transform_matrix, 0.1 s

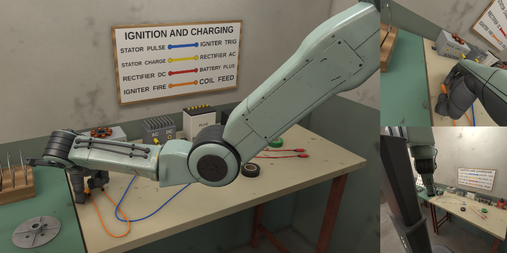R 601 387 -2, 5 2 -100, 78 -62 3, 15, tips 22 33 128, 23 81 130, 8 52 89, -13 48 79. Base. Camera -187 502 562, 79 -45 -42, -49 -87 1
matrix: 0.621 0.782 0.054 0.601 0.782 -0.623 0.017 0.387 0.047 0.032 -0.998 -0.002; gripper: 0.015; thumb: 0.022 0.033 0.128; index: 0.023 0.081 0.130; middle: 0.008 0.052 0.089; ring: -0.013 0.048 0.079
base: 0.000 0.000 0.000

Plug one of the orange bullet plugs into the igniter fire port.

matrix: 0.621 0.782 0.056 0.601 0.782 -0.622 0.020 0.387 0.050 0.031 -0.998 -0.004
